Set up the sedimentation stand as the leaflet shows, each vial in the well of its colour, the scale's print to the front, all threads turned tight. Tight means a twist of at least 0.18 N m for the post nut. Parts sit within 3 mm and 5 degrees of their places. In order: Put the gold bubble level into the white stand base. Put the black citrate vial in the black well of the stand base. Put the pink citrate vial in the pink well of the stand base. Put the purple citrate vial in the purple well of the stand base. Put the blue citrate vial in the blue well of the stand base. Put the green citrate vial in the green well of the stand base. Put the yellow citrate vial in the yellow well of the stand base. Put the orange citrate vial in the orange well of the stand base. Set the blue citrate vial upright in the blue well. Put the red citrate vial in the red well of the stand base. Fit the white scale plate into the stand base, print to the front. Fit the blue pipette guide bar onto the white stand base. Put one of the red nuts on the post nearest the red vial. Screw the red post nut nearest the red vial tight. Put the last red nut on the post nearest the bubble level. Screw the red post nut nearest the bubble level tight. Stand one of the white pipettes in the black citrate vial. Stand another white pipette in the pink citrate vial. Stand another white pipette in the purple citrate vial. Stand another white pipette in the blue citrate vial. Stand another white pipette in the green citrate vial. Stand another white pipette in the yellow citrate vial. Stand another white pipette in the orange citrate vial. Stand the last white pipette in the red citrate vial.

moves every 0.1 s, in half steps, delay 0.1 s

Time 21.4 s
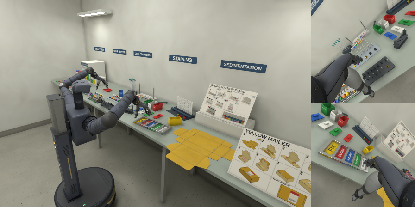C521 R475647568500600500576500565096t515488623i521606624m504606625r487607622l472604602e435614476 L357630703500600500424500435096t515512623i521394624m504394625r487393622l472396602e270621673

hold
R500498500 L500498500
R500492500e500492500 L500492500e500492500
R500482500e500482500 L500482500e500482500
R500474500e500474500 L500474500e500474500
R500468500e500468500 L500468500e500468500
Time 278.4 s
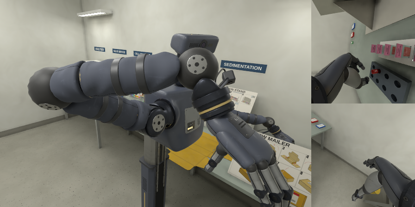C521 R539561310500600500571500429096t515488623i521606624m504606625r487607622l472604602e444527343 L721672489555583511481500598014t515474624i515433625m506457574r490460566l479461559e617618523

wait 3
L500500500
hold
hold
L498512500
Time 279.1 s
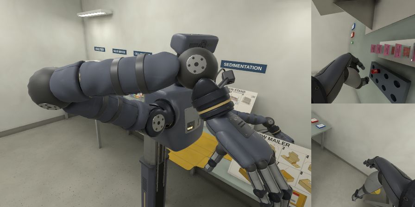C521 R539561310500600500571500429096t515488623i521606624m504606625r487607622l472604602e444527343 L721672489555583511481500598014t515474624i515433625m506457574r490460566l479461559e617618523

L498524498
L496534498500500498500
L498536500
L498532500
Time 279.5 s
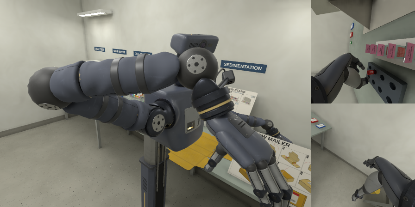C521 R539561310500600500571500429096t515488623i521606624m504606625r487607622l472604602e444527343 L721678489555583511481500598014t515474624i515433625m506457574r490460566l479461559e616621521

L500526500
L498516500
hold
hold
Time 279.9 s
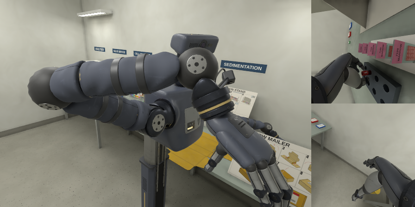C521 R539561310500600500571500429096t515488623i521606624m504606625r487607622l472604602e444527343 L721682489555583511481500598014t515474624i515433625m506457574r490460566l479461559e616623519

hold
Lt500495500i500504500
hold
L502498500t500495500i500504500
Lt500496500i500504500
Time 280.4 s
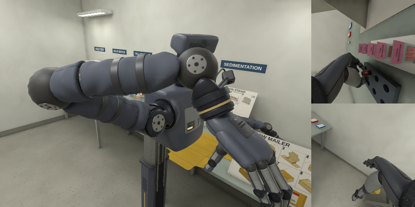C521 R539561310500600500571500429096t515488623i521606624m504606625r487607622l472604602e444527343 L721682489555583511481500598008t515469624i515436625m506457574r490460566l479461559e616623519

Lt500496500i500504500
Lt500496500i500504500
Lt500499500i500501500
Lt501495498i501505498r500500499l500500499
